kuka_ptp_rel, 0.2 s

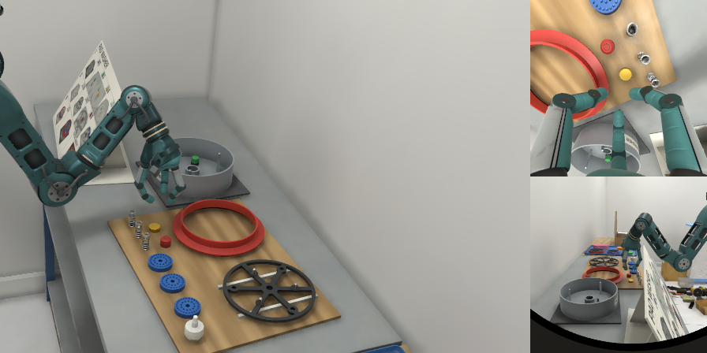R joints -10 20 120 -39 -111 -139, 477 0 102, 7 0 -100, -58 81 -4, 38, tips 0 -27 152, 23 14 152, -23 13 152. Torso joints 642. Base. Camera 75 -1301 945, 40 78 -49, 91 -39 13

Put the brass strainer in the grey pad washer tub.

PTP_REL {A1 1.14, A2 -1.08, A3 -0.86, A4 -0.86, A5 -1.55, A6 1.12}
GRIP(37.4)
